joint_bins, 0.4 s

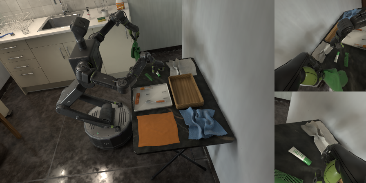R joints 74 25 -68 87 53 -74 36, 586 -48 69, 0 -1 -100, 92 39 -1, 20, tips 17 23 106, 17 72 108, 6 43 74, -10 41 66, -22 39 60. L joints 115 47 -75 115 91 -90 52, 420 133 295, 0 0 -100, -95 32 0, 0, tips 15 -43 124, 17 -57 127, 4 -42 123, -12 -47 122, -28 -49 109. Torso joints 259. Base. Camera 547 -1335 1029, -10 74 -66, 99 0 -15

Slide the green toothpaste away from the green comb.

119 114 121 118 114 136 136 53 128 128 128 128 128 128 128 128 128 128 128 128 128 128 128 128 134 131 132 133 126 124 0 128 128 128 128 128 128 128 128 128 128 128 128 128 128 128 128 128 128 128
